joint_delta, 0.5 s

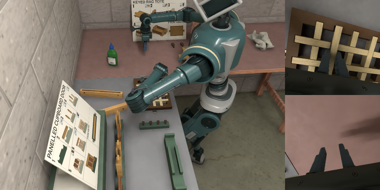R joints 70 35 -73 87 73 -94 17, 512 -180 941, 1 0 -100, 53 -85 0, 32. L joints 63 52 -97 139 -139 88 -57, 308 173 879, 28 5 -96, 52 -85 10, 14. Torso joints 440. Base. Camera -120 1113 1871, 32 -64 -69, -89 -45 1

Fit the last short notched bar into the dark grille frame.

R500499500500500500500500 L500489497485519513494486 B500500500
